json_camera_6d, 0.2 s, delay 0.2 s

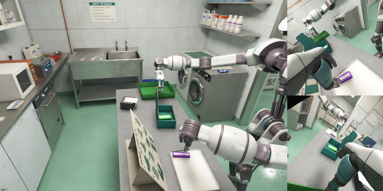R 157 -62 1519, -1 93 36, -4 36 -93, 119, tips 22 -14 152, 30 129 154, 6 130 155. L 245 293 973, -1 86 52, -4 51 -86, 47, tips 22 -25 153, 30 -91 154, 6 -93 154. Base. Camera 843, 1 -87 -50
{"right": {"position": [0.157, -0.062, 1.519], "rotation": [0.999, 0.020, -0.033, -0.037, 0.361, -0.932], "gripper": 0.119, "thumb": [0.022, -0.014, 0.152], "index": [0.030, 0.129, 0.154], "middle": [0.006, 0.130, 0.155]}, "left": {"position": [0.245, 0.293, 0.973], "rotation": [0.999, 0.027, -0.033, -0.042, 0.514, -0.857], "gripper": 0.047, "thumb": [0.022, -0.025, 0.153], "index": [0.030, -0.091, 0.154], "middle": [0.006, -0.093, 0.154]}, "base": [0.000, 0.000, 0.000]}

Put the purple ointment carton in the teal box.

{"right": {"position": [0.157, -0.062, 1.520], "rotation": [0.999, 0.019, -0.033, -0.037, 0.361, -0.932], "gripper": 0.119, "thumb": [0.022, -0.014, 0.152], "index": [0.030, 0.129, 0.154], "middle": [0.006, 0.130, 0.155]}, "left": {"position": [0.245, 0.343, 0.997], "rotation": [0.999, 0.027, -0.041, -0.049, 0.507, -0.861], "gripper": 0.038, "thumb": [0.022, -0.029, 0.153], "index": [0.030, -0.089, 0.154], "middle": [0.006, -0.090, 0.154]}, "base": [0.000, 0.000, 0.000]}
